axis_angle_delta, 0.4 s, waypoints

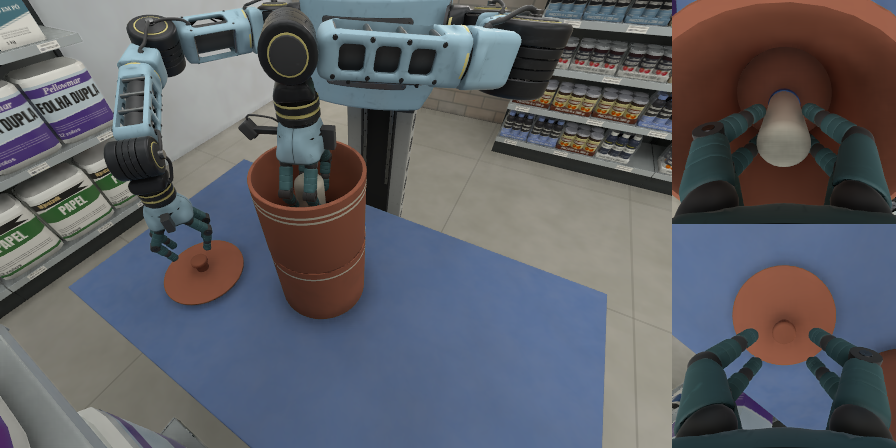R 550 -271 102, 0 0 -100, -68 73 0, 52, tips 19 -34 131, 19 34 131, -19 34 131, -19 -34 131. L 491 9 266, 1 0 -100, -99 -12 -1, 36, tips 20 26 130, 19 -27 130, -19 -26 130, -19 27 130. Base. Camera 838 194 596, -64 -26 -72, -33 94 -5

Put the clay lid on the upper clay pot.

right position: 0.0 0.0 0.0; rotation: -1.00 0.08 0.06 0.1; gripper: 5.2; thumb: 0.0 0.0 0.1; index: 0.0 0.0 0.0; middle: 0.0 0.0 0.0; ring: 0.0 0.0 0.0
left position: 0.0 0.0 0.0; rotation: -0.01 0.00 1.00 50.8; gripper: 3.6; thumb: 0.0 -0.1 0.0; index: 0.0 0.0 0.0; middle: 0.0 0.1 0.0; ring: 0.0 0.0 0.0
base: 0.0 0.0 0.0
